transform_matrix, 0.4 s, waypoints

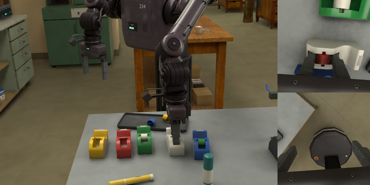R 440 51 149, 0 0 -100, 0 -100 0, 110. L 503 512 46, 0 -1 -100, -70 -72 0, 32. Camera 1232 1104 554, -65 -67 -35, -70 71 -4
right matrix: 1.000 0.001 -0.002 0.440 0.001 -1.000 -0.002 0.051 -0.002 0.002 -1.000 0.149; gripper: 0.110
left matrix: 0.719 -0.695 0.001 0.503 -0.695 -0.719 -0.005 0.512 0.004 0.003 -1.000 0.046; gripper: 0.032

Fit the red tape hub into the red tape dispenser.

right matrix: 1.000 0.000 -0.001 0.440 0.000 -1.000 -0.001 0.051 -0.001 0.001 -1.000 0.149
left matrix: 0.718 -0.696 0.001 0.503 -0.696 -0.718 -0.005 0.512 0.004 0.003 -1.000 0.043
